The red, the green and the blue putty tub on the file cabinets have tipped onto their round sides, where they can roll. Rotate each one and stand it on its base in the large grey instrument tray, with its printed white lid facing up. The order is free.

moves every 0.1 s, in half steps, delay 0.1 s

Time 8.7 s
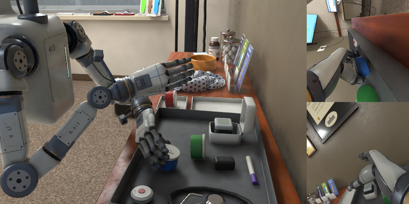C522 R509559454556507583577460451096t515488623i521606624m504606625r487607622l472604602e420608397 L505617432570563468542500591065t515493624i521412625m504413625r487419622l473416609e457602527

hold
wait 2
L500502500
L500506500502498500500
L500510498
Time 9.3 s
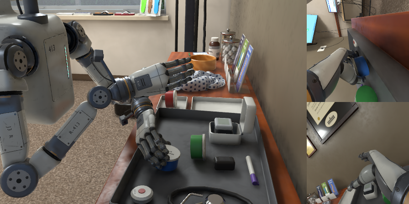C522 R509559454556507583577460451096t515488623i521606624m504606625r487607622l472604602e420608397 L505618432570564468541500591065t515493624i521412625m504413625r487419622l473416609e457602527

L502510499
L500510500500500502500
L498510501
L498510501
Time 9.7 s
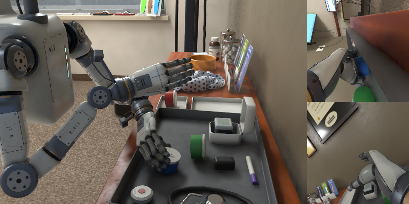C522 R509559454556507583577460451096t515488623i521606624m504606625r487607622l472604602e420608397 L505620432570564469541500591065t515493624i521412625m504413625r487419622l473416609e456603527

L498512501t500472496r502501500
L500514502
L500498500
Lt503472496r503503500
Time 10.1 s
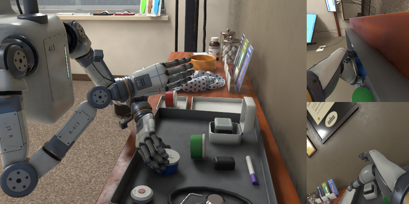C522 R509558454556507583577460451096t515488623i521606624m504606625r487607622l472604602e420608397 L505621432570564468541500591065t513493624i521412625m504413625r487418621l473416609e456603527

hold
hold
hold
hold
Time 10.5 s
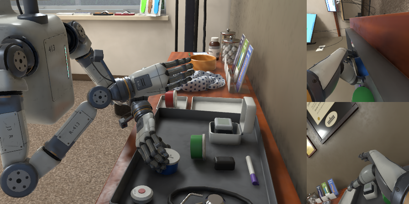C522 R509558454556507583577460451096t515488623i521606624m504606625r487607622l472604602e420608397 L505620432570564469541500591065t515493624i521412625m504413625r487419621l473416609e456603527

L500500502t501484499i499509500m499506499r501501500
Lt500499500i500501500m500501500r500501500
Lt500502500i500498500m500498500r500498500l500498500
Lt500504500i500496500m500496500r500495500l500496500
Lt500510500i500491500m500491500r501489500l500490498
Lm499491500r501487500l500491498
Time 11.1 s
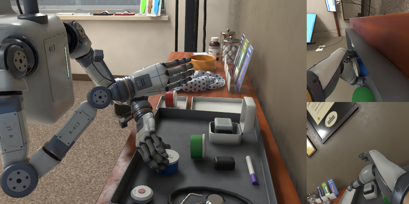C522 R509558454556507583577460451096t515488623i521606624m504606625r487607622l472604602e420608397 L505620432570565469541500591076t515498624i521407625m505408626r487414621l472411609e456603527

Lt500505500i500498500m499495500r500490500l500493498
L500500500t500499500m499501500
Ll500498499
Lm500502500
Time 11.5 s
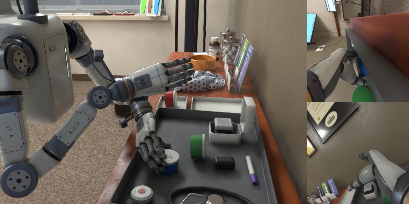C522 R509558454556507583577460451096t515488623i521606624m504606625r487607622l472604602e420608397 L505620432570564469541500591082t515502624i521405625m504405626r487404621l472404607e456603527

Lt500499500
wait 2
L493474504499500498500t500511499i500492500m500489500r500491501l500492496
L485448513497500497500r500492501
L490442533484496507500i500492499r500493500l500493496
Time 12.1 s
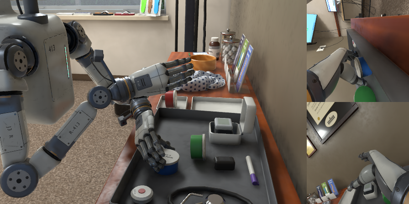C522 R509558454556507583577460451096t515488623i521606624m504606625r487607622l472604602e420608397 L503615433571563468541501591096t515510624i521398625m504397626r487397622l472398604e457602528

L502454552472494516500i500496499r500496500
L522472563471496528500
L541486563479496538500
L559490555493498548500e539460526
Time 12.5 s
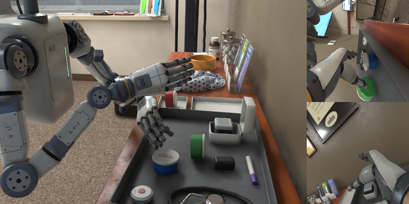C522 R509558454556507583577460451096t515488623i521606624m504606625r487607622l472604602e420608397 L507608445559569458535525590096t515512623i521395625m504394626r487393622l473398604e456596542

L566486540506502553500
L569476522514504555500
L566470507518506554500
L561470496519506550500
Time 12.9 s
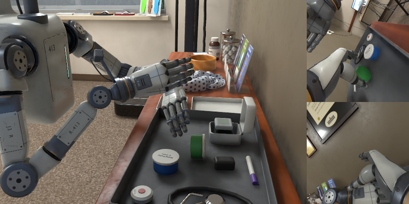C522 R509558454556507583577460451096t515488623i521606624m504606625r487607622l472604602e420608397 L520605451526589463526530592096t515512623i521395625m504394626r487393622l473398604e472587536

L556472491522504546500
L546478488521502540500
L538480488519502533500
L529486492515502524500
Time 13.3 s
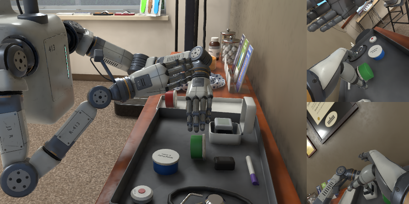C522 R509559454556507583577460451096t515488623i521606624m504606625r487607622l472604602e420608397 L529600450496597477521524595096t515512623i521395625m504394626r487393622l473398604e487573520

L520488494510500517500
L511494496506498510500
hold
hold
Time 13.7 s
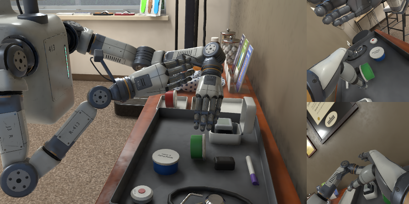C522 R509559454556507583577460451096t515488623i521606624m504606625r487607622l472604602e419608397 L531598449488598482519521596096t515512623i521395625m504394626r487393622l473398603e490568513

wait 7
Ll499498499
hold
hold
hold
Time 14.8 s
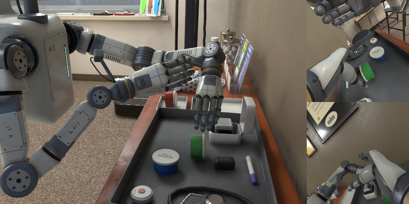C522 R509558454556507583577460451096t515488623i521606624m504606625r487607622l472604602e420608397 L531598449488598482519520596096t515512623i521395625m504394626r487393622l472396602e490568514

hold
hold
hold
hold
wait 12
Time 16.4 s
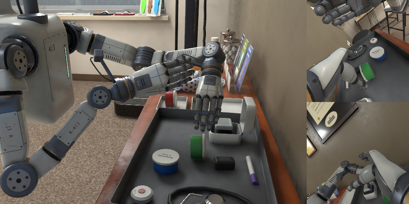C522 R509558454556507583577460451096t515488623i521606624m504606625r487607622l472604602e420608397 L531598449488598482519520596096t515512623i521395625m504394626r487393622l472396602e490568514

hold
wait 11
Lm501500500r500508501l500502501
Li502499500r501541495l502522507
Lm502500500r502564468l506554496
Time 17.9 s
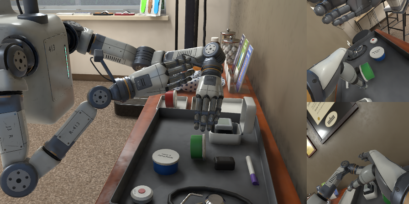C522 R509558454556507583577460451096t515488623i521606624m504606625r487607622l472604602e420608397 L531598449488598482519520596096t515512623i522395625m504394626r487407623l472401605e490568514

Lr503554448l507562469
Lr501525454l504540452
Lr501505477l501513465
Lr500500495l500500485
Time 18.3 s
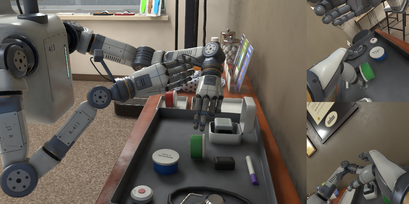C522 R509558454556507583577460451096t515488623i521606624m504606625r487607622l472604602e420608397 L531598449488598481519520596096t515512623i523395624m506394626r489460571l478462565e490568514

Lr501500498l501500498
Lr500500498l501500498
Lr500500498l501500498
Lr500500498
Lt500496502i500503501m501502500r500499497l500499498
L500514498500502500500t500493502i500504501m501501500l500499498
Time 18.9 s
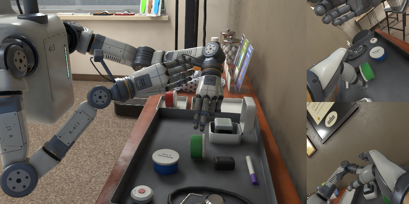C522 R509558454556507583577460451096t515488623i521606624m504606625r487607622l472604602e420608397 L531598449488598481519520596096t515512623i523395625m506394626r490460567l479462561e490568514

L501534496t500496501i500503501
L497552493500502500500t500494501i500502500m500501500
L496562491500502500500t500488502i500505501m500505500r500500498l500500498
L496560491t500481503i500509502m500509501r500500497l501500497
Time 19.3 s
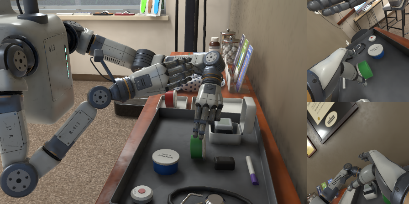C522 R509559454556507583577460451096t515488623i521606624m504606625r487607622l472604602e420608397 L531608448488598482520520596090t515504625i523400626m507397626r490460566l479461559e488571511

L498550491t500504500i501498500m500502500r500501500l501500500
L497534493t500511498r500500502l500500502
L497520495r500500502l500500502
hold
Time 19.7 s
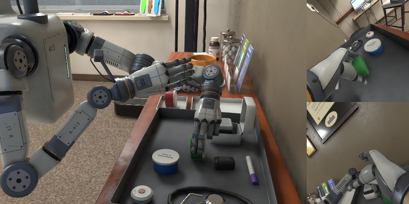C522 R509558454556507583577460451096t515488623i521606624m504606625r487607622l472604602e420608397 L530616446488598482520520596092t515506625i524398626m507399626r490460566l479461559e487573509

L500502500
hold
hold
Lt500492500i500506500m500508500
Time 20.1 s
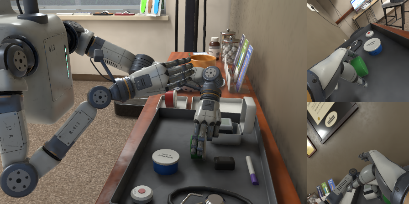C522 R509558454556507583577460451096t515488623i521606624m504606625r487607622l472604602e420608397 L530616446488598482520520596094t515508624i524398626m507399626r490460566l479461559e487574509

Lt500489500i500510500m500511500
Lt500489500i500509500m500511500
Lt500491499i500509499m500511499
Lt500496500i500509500m500505500
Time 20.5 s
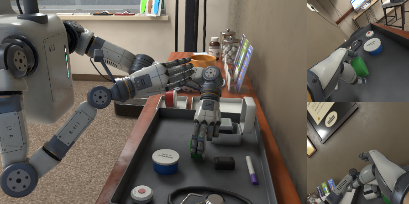C522 R509558454556507583577460451096t515488623i521606624m504606625r487607622l472604602e420608397 L530616446488598482520520596070t515495625i524409626m507411625r490460566l479461559e487574509

Li500499500m500501500
Lt501480499i499504500m500508499r500500498l500500499
Lt502463495i499512500m499516497r500500497l500500497
Lt503455490i498520499m499522495l501500497
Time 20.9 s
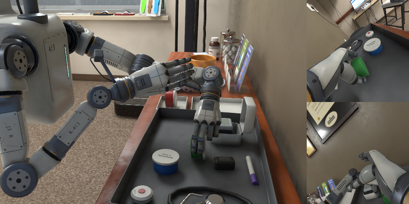C522 R509559454556507583577460451096t515488623i521606624m504606625r487607622l472604602e420608397 L530616446488598482520520596066t515492625i524411626m507412625r490460564l479461558e487574509

L500500500t503458490r500500497
Lt503457489i499523498m500525494r500500497l501499498
Ll500500498
Lt502459490i499522498m500524495r500500497l500500498
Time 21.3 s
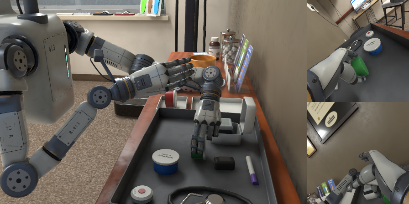C522 R509558454556507583577460451096t515488623i521606624m504606625r487607622l472604602e420608397 L530616446488598482520520596065t515492625i524412626m507412625r490460561l479460555e487574509

L500492500t501466494i499516499m499519497l500500498
L500466502500500498500t501473496i499513500m499516498r500499497l500499498
L497442503498502489500t501479498i499509500m499513498l500499498
L492442506496504474500t501483499i499507500m500510499r500499498l500499498
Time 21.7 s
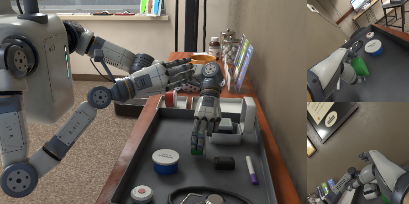C522 R509559454556507583577460451096t515488623i521606624m504606625r487607622l472604602e420608397 L530610446491598481522520596065t515492624i524412626m507412625r490459558l479460553e487573512

L487456513493504461500t501485499r500499498e484520568
L481472518491506453500t501479498i499509500m500512498l500499499e473528578
L476484521490506448500t502467495i499515500m499518497r499498500
L476492523491506444500t503456490i499521499m499523495r499498500
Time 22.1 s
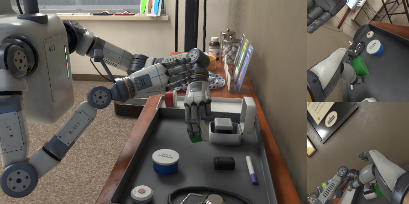C522 R509559454556507583577460451096t515488623i521606624m504606625r487607622l472604602e420608396 L528603450523594476531517594066t515493624i524412626m507412625r490458556l478459551e482579527

L477500527489506442500t503455489i499521498m499524495
L477508529490506440500i499521498
L481516528491504440500t503456489r500500499
L486528525492504447500t503459490i498519498m499522495
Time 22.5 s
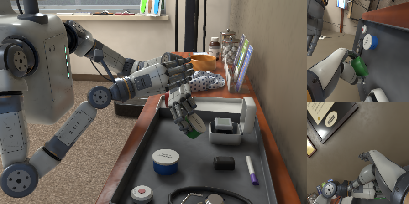C522 R509558454556507583577460451096t515488623i521606624m504606625r487607622l472604602e420608396 L525604455560573469540507592065t515492625i524412626m506413625r490457556l478458551e469586542

L491542522494502455500t502464493i499516499m500519496
L495556513498500473500t501471496i499513500m500516498
L499554506500500490500t500477498i500510500m500513498
L500532500t500482499i499507500m499511499
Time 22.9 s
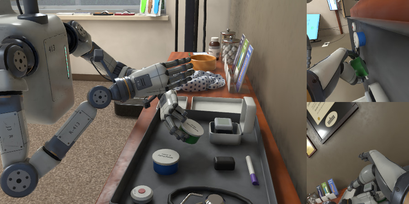C522 R509558454556507583577460451096t515488623i521606624m504606625r487607622l472604602e420608397 L524614459575558467541500591065t515493624i524412626m507412626r490457556l478458551e459590548

Lt500484499m499510499
L498500500500500500500t500479498i499509500m500512498
Lt501466494i499515499m500518496
Lt503455489i499521498m500524494
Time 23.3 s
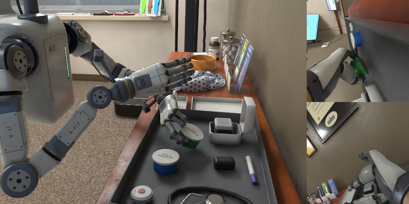C522 R509559454556507583577460451096t515488623i521606624m504606625r487607622l472604602e420608397 L524615459575557467541500591066t515493624i524412626m507413625r490457556l478458551e459590548

L500502500t502458491i499519499m499522496
L498504501t502463493i499516499m499519496
L496508501t501467494i499515499m499518497
L495508503498500500500t501469495i499514499m499516497
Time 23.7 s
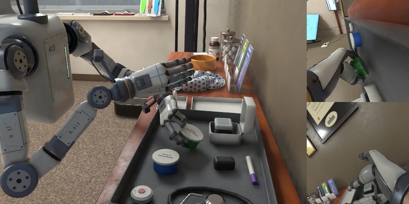C522 R509559454556507583577460451096t515488623i521606624m504606625r487607622l472604602e420608397 L523616459575558467541500591065t515493625i524412626m506413625r490457556l478458551e458590548

L495508503t500472496i499512499m500515497
L495508503t500474497i499511500m500514498
L495510503t500476497i499510500m500513498
L493508503t500477497i500509500
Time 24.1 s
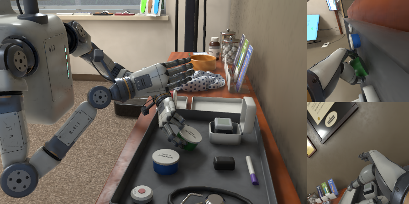C522 R509559454556507583577460451096t515488623i521606624m504606625r487607622l472604602e420608397 L522618459575557466541501591066t515493624i524412625m507412625r490457556l478458551e457591549

L493506504i499510500
L493506504t500475497i499511500m499514498
L493508504
L491508502t501475497
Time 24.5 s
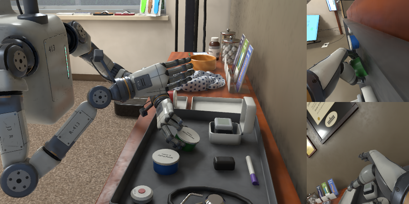C522 R509558454556507583577460451096t515488623i521606624m504606625r487607622l472604602e420608397 L521619460575557466541501591066t514493624i523412625m506412625r490457556l478458551e455591550

L491508504
L491508504t503475497i500511500
L493508503
L496510501
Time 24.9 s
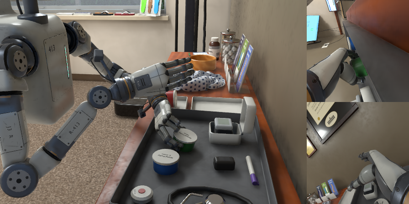C522 R509558454556507583577460451096t515488623i521606624m504606625r487607622l472604602e420608397 L519621461575557466541501591066t513493624i524412626m506413625r490457556l478458551e454591551

L498512501
L500512502
L502510500
L500514500
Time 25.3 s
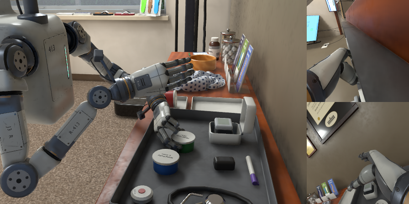C522 R509558454556507583577460451096t515488623i521606624m504606625r487607622l472604602e420608397 L519622461575557466541501591065t514493624i524412626m506413625r490457556l478458551e453591551

L500500500500500500500
hold
hold
L502500500502500500500
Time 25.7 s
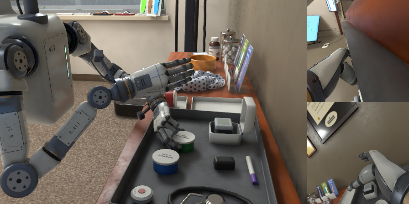C522 R509559454556507583577460451096t515488623i521606624m504606625r487607622l472604602e420608397 L519622461575556466541501591065t513493624i524413626m506413625r490457556l478458551e453591551

hold
hold
Lt503478498i499509500m500512498
Lt501491500i499504500m500505500
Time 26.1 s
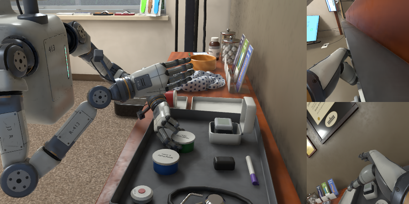C522 R509558454556507583577460451096t515488623i521606624m504606625r487607622l472604602e420608397 L519622461575557466541501591065t514493624i524413626m506413625r490457556l478458551e454591551

Lt500501500i500499500m500499500
Lt500503500i500497500m500497500
Lt500504500i500495500m500495500
Lt501509500i500491500m500492500r500502503l500501503
Lt501507500i500494500m500494500r500503504
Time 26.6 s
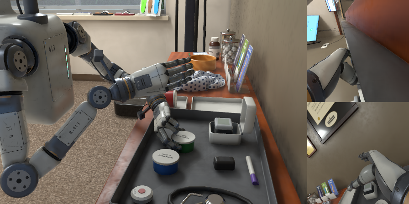C522 R509558454556507583577460451096t515488623i521606624m504606625r487607622l472604602e420608397 L519622461575557466541500591074t514497624i524408626m506408625r490457556l478458551e454591551

Lt501504500i500499500m501498500r500502506l501502506
Lt501500500
Ll500500503
Lt500499500r500500502l500500502
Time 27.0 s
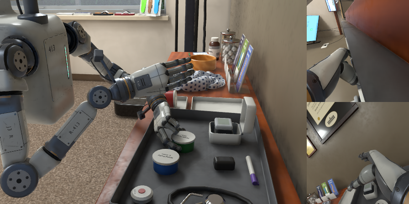C522 R509558454556507583577460451096t515488623i521606624m504606625r487607622l472604602e420608397 L519622461575557466541500591082t515502624i524405626m507405625r490460562l478461557e454591551

Lr500500502l500500502
Lr500500502
L500498500t500503500i500496500m500497500r500500502
L496478501t500511499i500492500m500489500
L490450506
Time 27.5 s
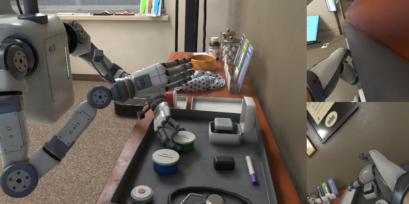C522 R509559454556507583577460451096t515488623i521606624m504606625r487607622l472604602e420608397 L519620461575557466541500591090t515506624i524401626m507401626r490460565l478461559e454591551

L492430525504500507500i500493499r500500501
L498422545507500516500
L506432569510500527500
L514450588515498534500
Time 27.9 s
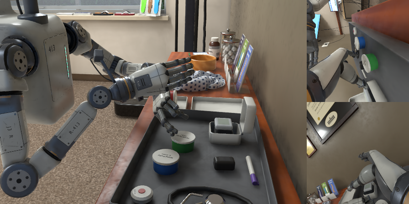C522 R509558454556507583577460451096t515488623i521606624m504606625r487607622l472604602e420608397 L518606470568566469541501591096t515512623i524396625m507394625r490460566l478461559e457581558

L519462601516496539500
L520470607515496541500
L516472613515494541500
L512476614513494540500
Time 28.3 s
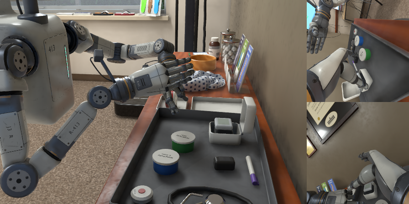C522 R509559454556507583577460451096t515488623i521606624m504606625r487607622l472604602e420608397 L520599493547586479538502593096t515512623i524396625m507394625r490460566l478461559e459570564

L509482617511494540500
L506488621510494537500
L500492621508492537500
L494498620506492536500
